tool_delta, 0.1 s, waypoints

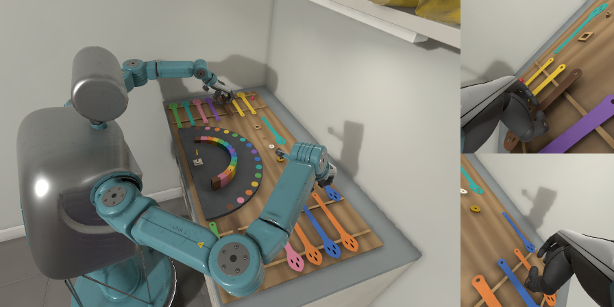R 260 595 503, 0 100 0, 84 0 54, 13, tips 17 27 107, 17 67 108, 6 43 74. L -24 692 1135, 0 100 1, -95 1 -32, 6, tips 18 -31 107, 18 -61 108, 6 -43 70. Base. Camera 719, 1 67 74, 100 -1 0

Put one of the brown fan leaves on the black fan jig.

R500500500500500500501t500500499i500500500m500500500 L504502481500500500497t500499499i501503498m500500500
